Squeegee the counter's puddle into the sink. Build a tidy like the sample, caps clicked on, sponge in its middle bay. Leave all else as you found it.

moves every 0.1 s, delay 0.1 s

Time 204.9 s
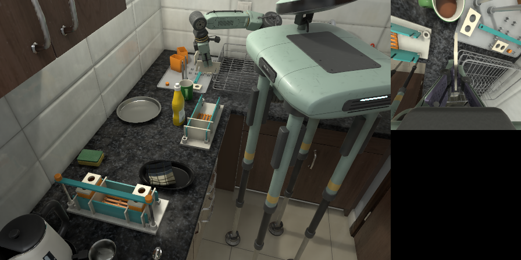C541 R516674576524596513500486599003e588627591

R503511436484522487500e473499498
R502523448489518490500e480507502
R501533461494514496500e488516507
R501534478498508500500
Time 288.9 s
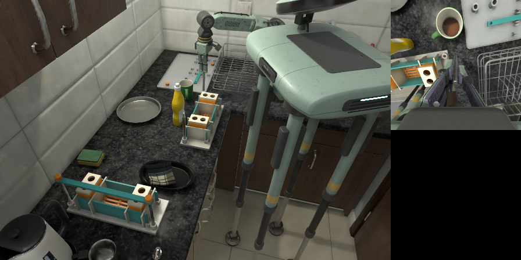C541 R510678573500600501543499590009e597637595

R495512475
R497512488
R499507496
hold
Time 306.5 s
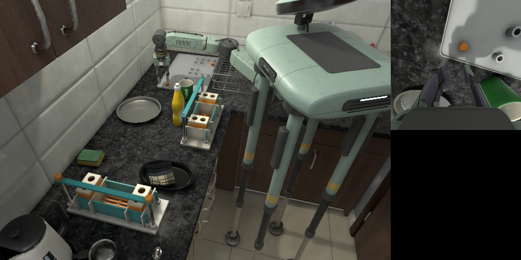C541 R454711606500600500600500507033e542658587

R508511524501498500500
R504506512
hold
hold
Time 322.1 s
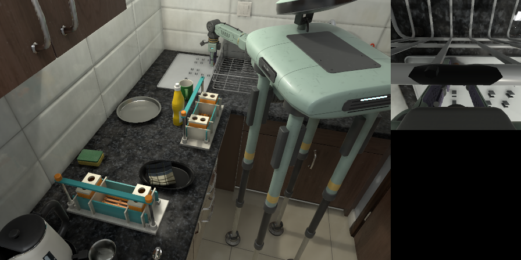C541 R528722676500600500476500403020e577665601

R500497500
R497491495500498500500
R493485487500495500500
R485480474500489500500
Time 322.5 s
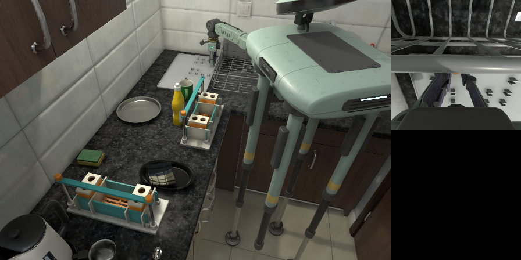C541 R527720675500600500478500402020e578664601

R478479461499483500500
R473478452499479500500e519486499
R473477449499478500500e515484498
R475476446499477500500e513483497
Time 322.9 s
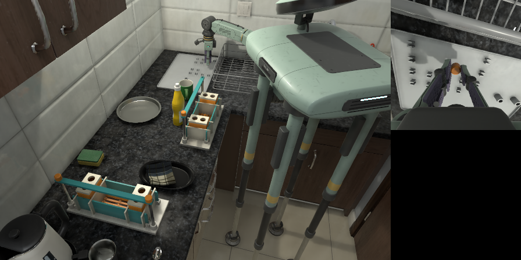C541 R518711659500600501502501400020e586659601

R478476444499476500500
R481477444499476500500
R483475443499476500500
R487476443498476500500e505487497
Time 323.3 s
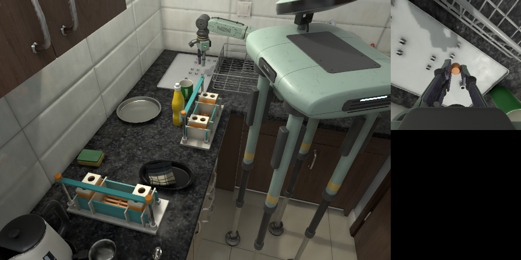C541 R510701637500600501535501406020e591653600

R490476442498476500500e504486497
R493475441499476500500e504488497
R495476442499477500500e502489497
R498476441499476500500e501489497
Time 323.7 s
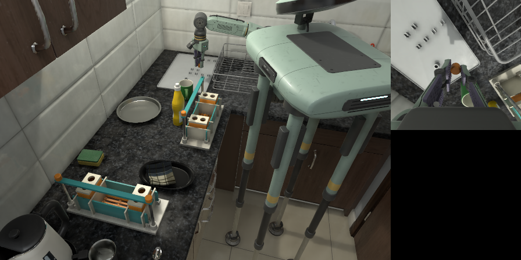C541 R506692613500600501563501423020e594648599

R501475440499476499500e500489497
R504476442499477499500e499490497
R506477442499477500500e497491497
R507478446499478500500e496491497
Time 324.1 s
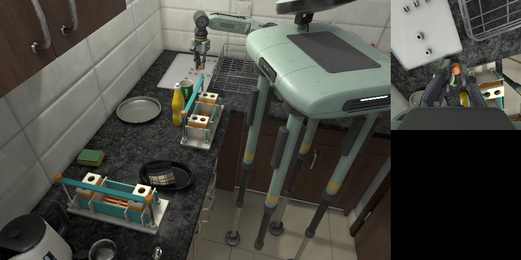C541 R507682589500600501585501448020e594643597

R508480450499481500500e495491497
R507484460499485499500e494493498
R505489472499489499500e494494498
R502494485499494500500
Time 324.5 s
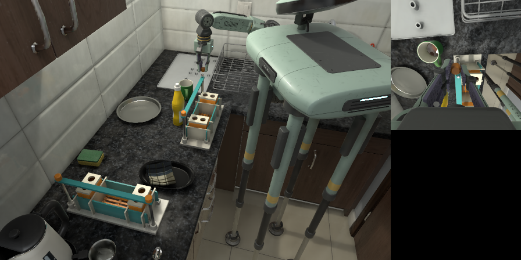C541 R510674570500600501596500470020e593640596

R500498494499497500500
hold
hold
hold
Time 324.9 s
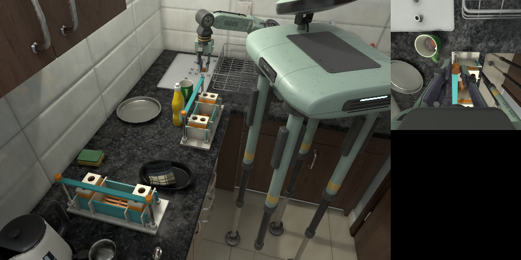C541 R510674568500600500597500474020e592639596

R498502495
R496505490
R496506488
R497505490
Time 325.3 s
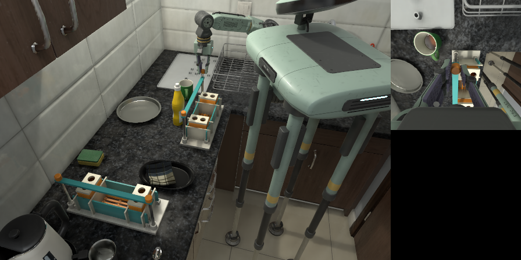C541 R509675565500600500597500474020e591639596

R498504495
R499505498
R500507500
R500507500
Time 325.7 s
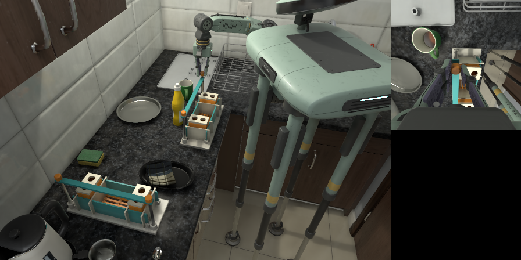C541 R508677563500600500597500474020e589639596

R500504500
hold
R500500500
hold
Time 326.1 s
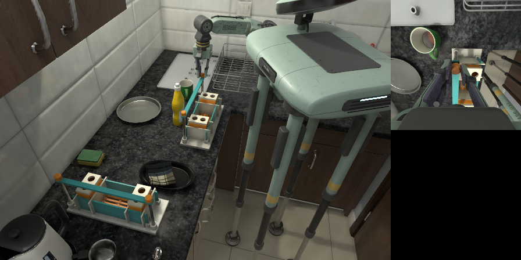C541 R508678563500600500597500474020e589640596

hold
R500502500
R500505500
R500508500
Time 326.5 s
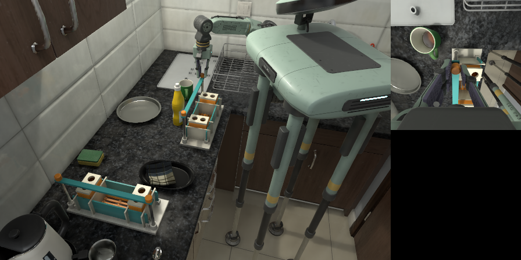C541 R508679563500600500597500474020e589640596

R500508500
R500510500
R500513501
hold
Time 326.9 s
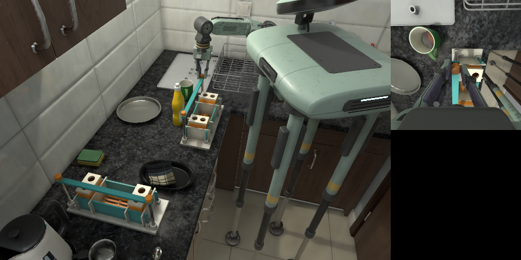C541 R508680563500600500597501474020e589641597

hold
R500506501
R500500501
hold
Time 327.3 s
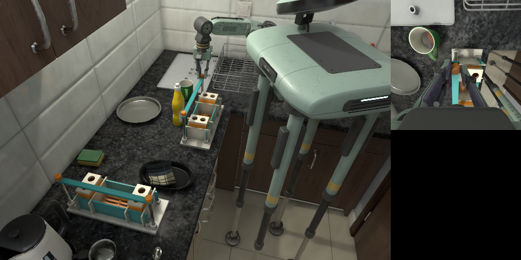C541 R508680563500600500597500474020e589641597

R500499500
hold
hold
R499500500500501500510
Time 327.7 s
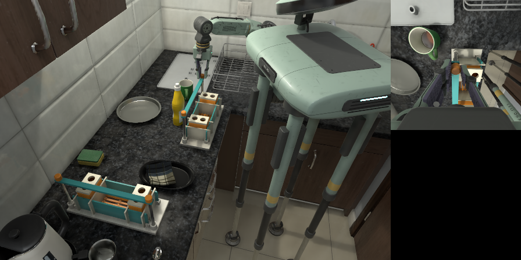C541 R509680563500600500597500474020e589641597

hold
R500500500500500501500
hold
hold
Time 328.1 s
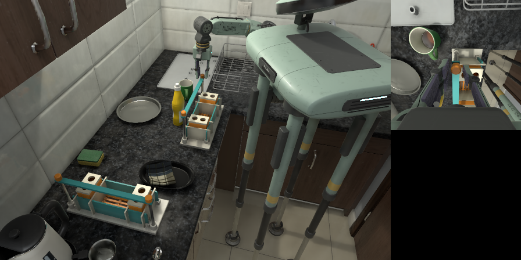C541 R508680563500600500597500474030e590641597

hold
R500498500
R500488501
R499478503500498500500
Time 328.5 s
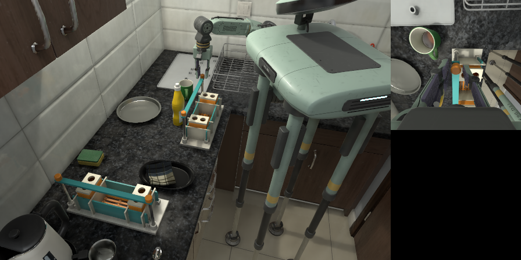C541 R508678563500600500597500474030e590640596

R497479515500489500500
R495488528500480499500e502497499
R493502538500474499500e504500500
R491512540500472500500e502508503
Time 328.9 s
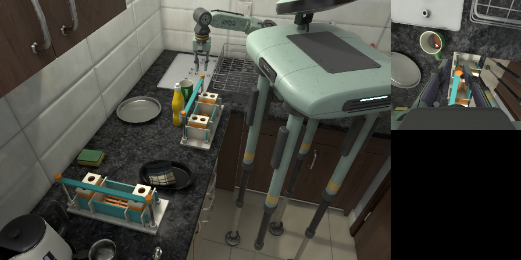C541 R507672571500600500600500492030e589639596

R488519538500470500500e499508503
R484520534501470500500e494508503
R480519530501470501500e487513504
R477519527500470501500e484509502
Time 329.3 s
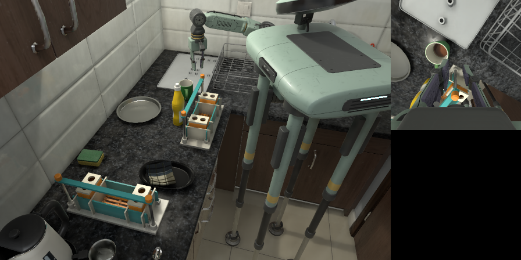C541 R502679586500600500594500533030e588642597

R474520525500470500500e481501499
R472519522501470500500e477504499
R469518518501470501500e472513501
R465520515501470501500e469516500
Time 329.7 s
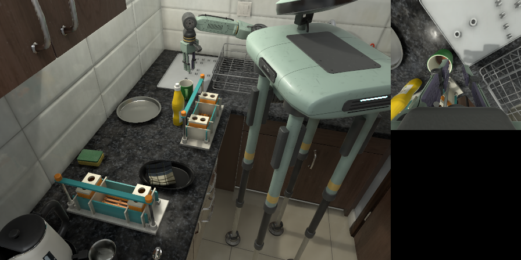C541 R491687596501600499572500569030e580645597

R461521511501470501500e464514497
R459522507501471501500e463513494
R463528504501475501500
R471532502501481501500
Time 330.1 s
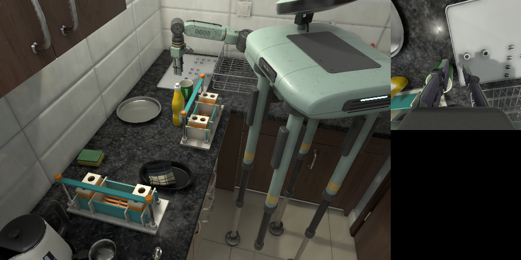C541 R474697601500600500535500594030e562652596

R482531501501488501500
R491524500
R498513500500499500500
hold
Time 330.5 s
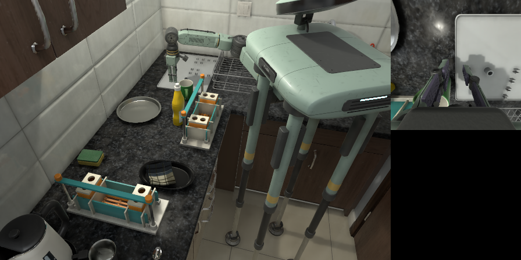C541 R469707601500600500524500597030e558658595

hold
R501512499500500501484
R501524500e505510503
R501531500e504513503
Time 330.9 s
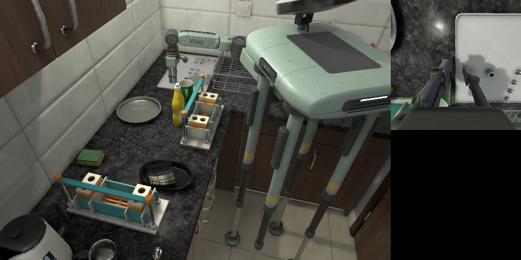C541 R469710601500600500524500597028e559659596

R501528500e501511502
R501523500
R501518500
R500508500
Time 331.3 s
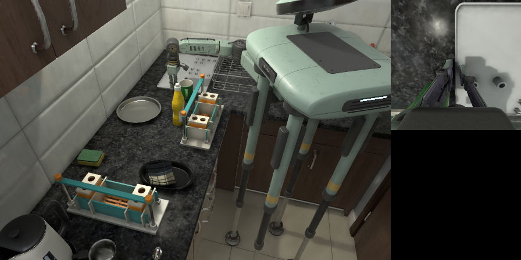C541 R470721601500600500524500597014e560664597

hold
hold
R500500500
R500500500500500500486
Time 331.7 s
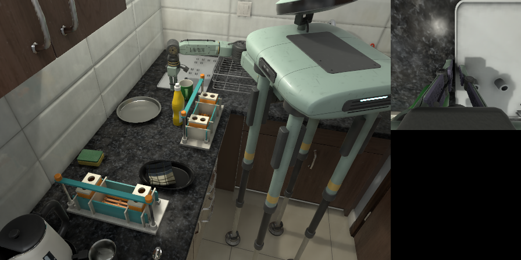C541 R470722601500600500524500597014e560665597

hold
hold
hold
hold
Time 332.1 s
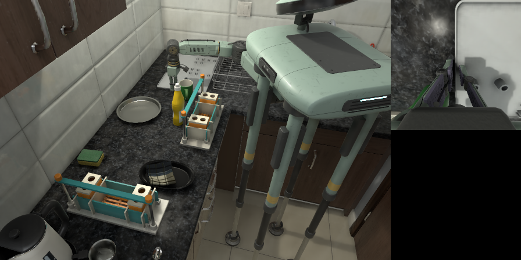C541 R470722601500600500524500597014e560665597

hold
hold
hold
hold
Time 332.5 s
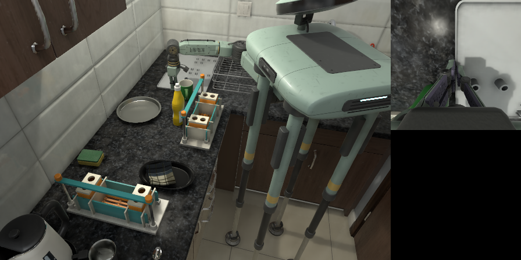C541 R470722601500600500524500597003e560665597

hold
hold
hold
hold
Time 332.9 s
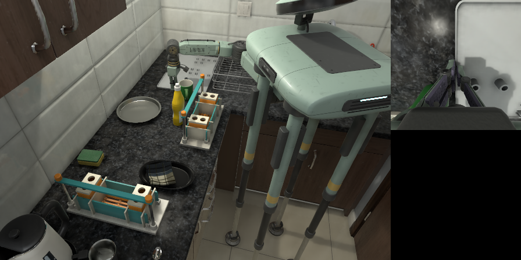C541 R470722601500600500524500597002e560665597

hold
hold
hold
hold
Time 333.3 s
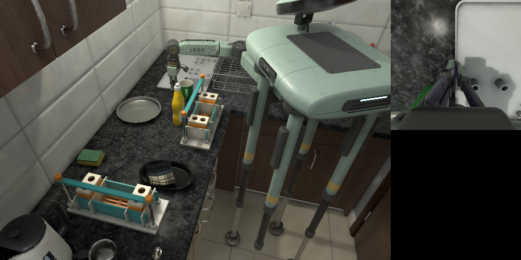C541 R470722601500600500524500597002e560665597

R497500502
R493500503
R488499506
R484499508
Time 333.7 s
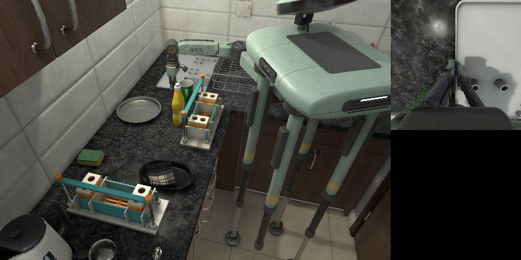C541 R468722602500600500525500597002e559665596

R479499510501500500500
R475499511
R473499512
R474499512
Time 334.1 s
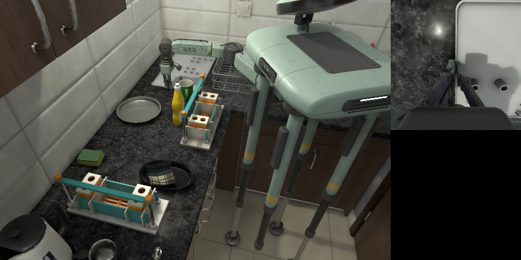C541 R459722606501600500527500596003e549666592

R477500510500499501500
R481500509
R486500507501499501500
R490500505
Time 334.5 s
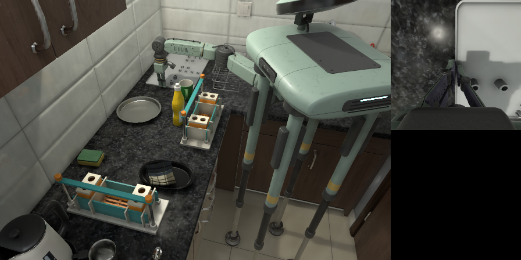C541 R450722610500600499528501596003e538666586

hold
R498500501
hold
hold
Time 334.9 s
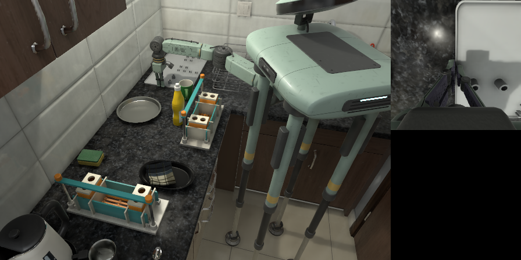C541 R449722611500600500528500596002e534666583

R500500500500499500510
R500500500500499500508
hold
hold
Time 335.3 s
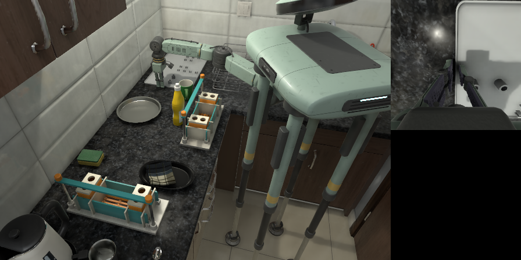C541 R448722611500600500527500596014e534666583

hold
hold
hold
R500497500
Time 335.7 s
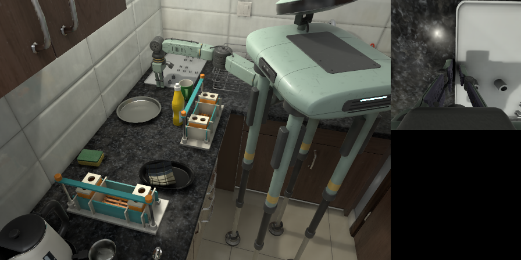C541 R448722611500600500527500596014e534666583

R499493500
R499485500
R500480500e499486498
R500474500
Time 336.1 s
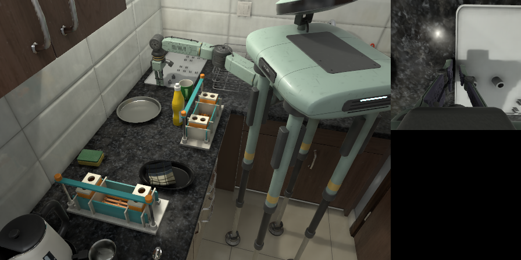C541 R448717611500600500527500596014e534663583

R500473499500501500500
R500476493500506500500
R500478487501513501500
R500475479501521501500
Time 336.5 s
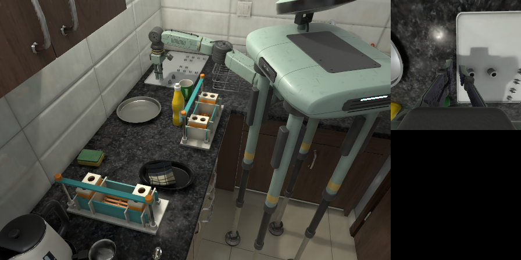C541 R448708609500600500532500595014e534659582

R500471475501526501500
R499468472500528501500e505482499
R500470474500526501500e504481498
R500477480500520501500
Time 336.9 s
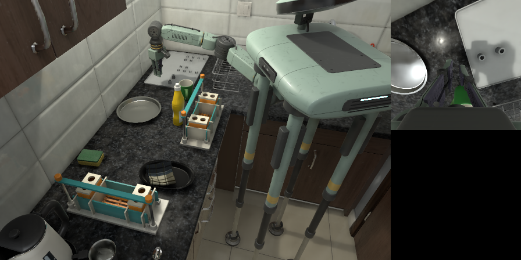C541 R448696599498600502563500578014e537653583

R500484486500515501500
R500493493500508500500
R500497498500503500500
hold
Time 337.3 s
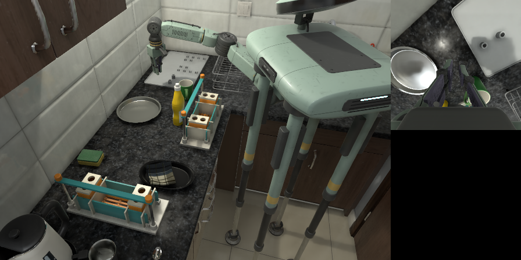C541 R448691594498600503576500565014e537649582

hold
B499501501
B492505504
B479512511
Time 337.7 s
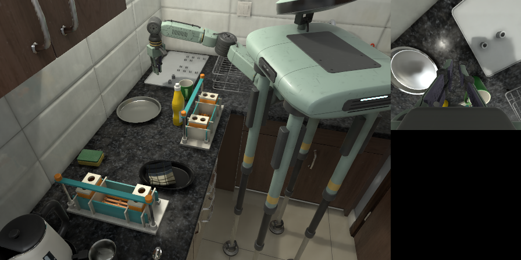C541 R447691593497600503576500565014e536649581

B465519519
B457524524
B457524523
B464521519
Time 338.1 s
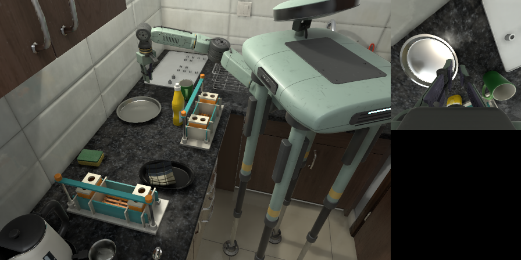C541 R434690566497600503572500570014e524649560

B477513512
B489506506
B489508506
B477516513
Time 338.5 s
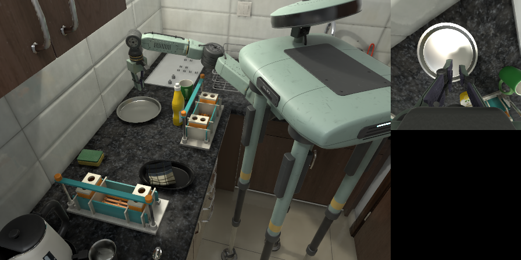C541 R430690555497600503570500571014e520649551

B464525520
B457529524
B461526521
B470520516
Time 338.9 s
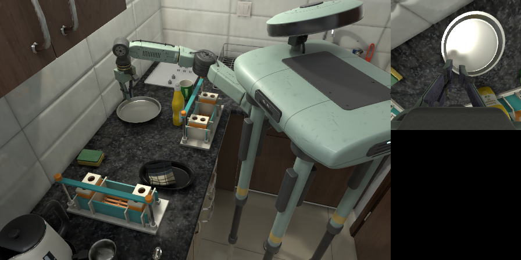C541 R417690525497600503565500576014e507649527

B485510508
B491507505
B486511508
B473522516
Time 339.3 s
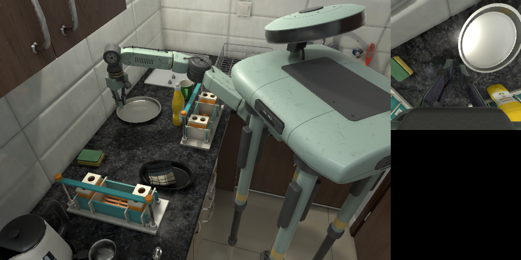C541 R413691516497600502564500577014e503649520

B463529522
B460531523
B465528520
B476519513
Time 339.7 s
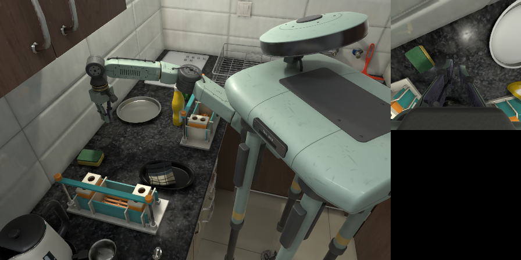C541 R402690487497600502559500581014e493649499

B489509506
hold
hold
hold
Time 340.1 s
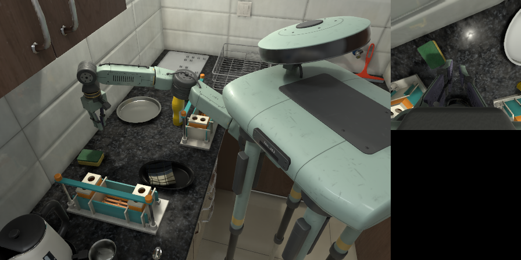C541 R399690479497600502558500581014e489649489

hold
R500500499
hold
hold
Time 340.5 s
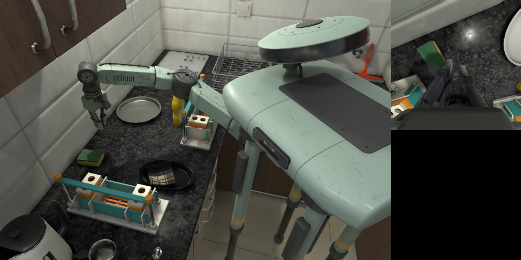C541 R399690479497600502558500582014e489649489

hold
R498503497500506500540
R496507493501512500540
R493511489501518500540
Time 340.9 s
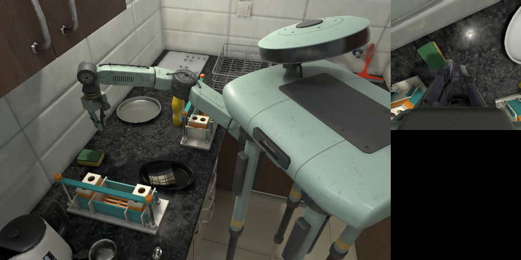C541 R399691478497600502562500578015e488649489

R492513486501522501540
R491515485502526501540
R490516484502528501540e489504487
R489516484502528501540e489503485
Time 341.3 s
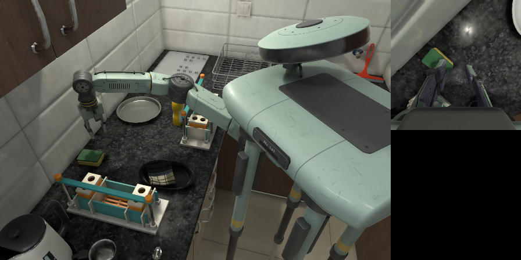C541 R395697473498600506584499554046e485652485

R489516483501528501540e488505484
R490516483502528501540e487507483
R490516484502528501533e487507482
R491514485501525501500e489506483
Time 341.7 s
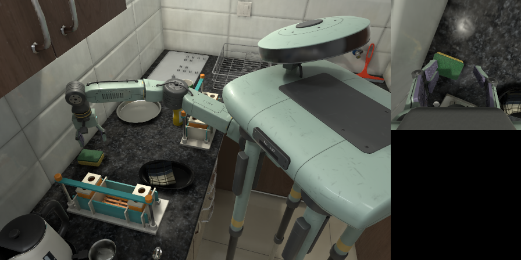C541 R391703466500600509599499517082e480654479

R492512487501522501500
R494509490501517501500
R496506493501512501500
R498504497
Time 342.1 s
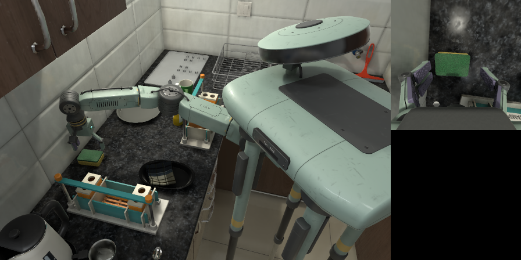C541 R388708461501599510599500488102e476656472

R499502499500502500500
hold
hold
R498508500
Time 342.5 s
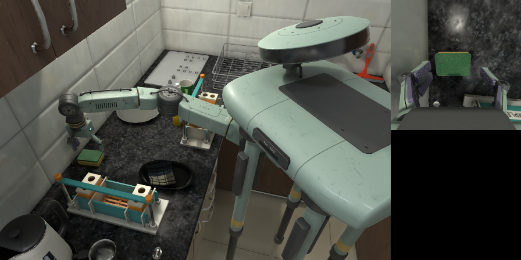C541 R388709460502599510599500484102e475657471

R496516500
R496523499
R496522499
R498519500
